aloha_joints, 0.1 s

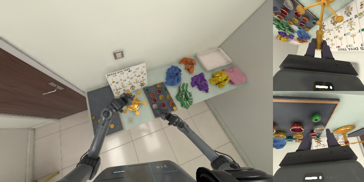R joints -18 33 -25 82 -10 -7 20, 346 -258 82, 58 33 -74, -49 87 0, 50. L joints -4 5 -21 106 -30 -56 13, 459 10 302, 50 -45 -75, 66 75 0, 24. Torso joints 726. Base. Head -6 69. Camera 216 -6 1033, 36 -4 -93, -10 -99 0
[-0.075, 0.093, -0.361, 1.851, -0.525, -0.975, 0.218, 0.25, -0.315, 0.577, -0.442, 1.431, -0.179, -0.126, 0.347, 0.53, 0.726, 0.000, 0.000, 0.000, -0.101, 1.200]

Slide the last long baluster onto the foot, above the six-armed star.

[-0.075, 0.098, -0.367, 1.846, -0.512, -0.967, 0.211, 0.00, -0.314, 0.577, -0.442, 1.431, -0.179, -0.126, 0.347, 0.53, 0.726, 0.000, 0.000, 0.000, -0.098, 1.200]
